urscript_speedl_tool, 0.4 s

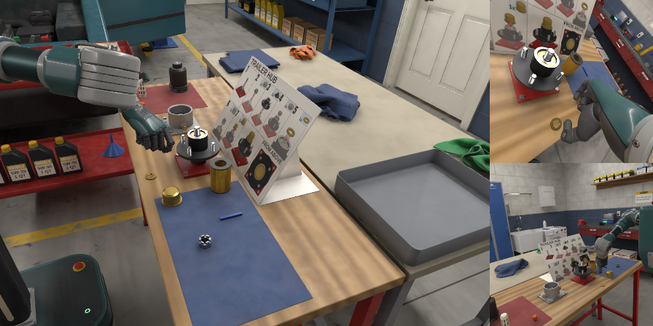R -232 546 840, 0 100 0, 89 0 -45, 29, tips 16 16 108, 16 78 109, 6 44 74, -10 40 66, -22 39 60. Base. Camera 633, 2 57 82, 100 -4 0

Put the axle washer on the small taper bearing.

speedl(in_tool([-0.034, -0.054, 0.113, -0.02, 0.01, 0.31]), a=5)
rq_move(180)
set_thumb([0.003, -0.007, -0.003])
set_index([0.000, 0.007, -0.002])
set_middle([0.001, 0.000, 0.004])
set_ring([0.000, 0.003, 0.000])
set_little([-0.001, 0.000, 0.003])
set_base([0.000, 0.000, 0.000])
